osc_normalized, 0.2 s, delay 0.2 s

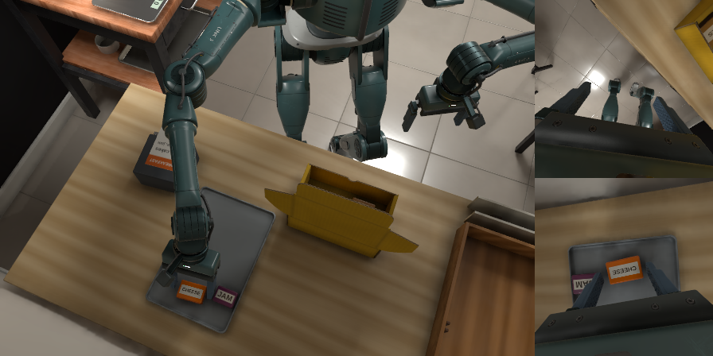R 675 -462 31, 38 -16 -91, -39 -92 0, 75. L 399 120 145, 0 0 -100, 0 -100 0, 110. Base. Camera 878 -299 1014, -41 3 -91, 12 99 -2

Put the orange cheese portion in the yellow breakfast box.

[0.005, -0.003, 0.003, 0.000, 0.000, 0.000, -0.30, 0.000, 0.000, 0.000, 0.000, 0.000, 0.000, -1.00, 0.000, 0.000, 0.000]
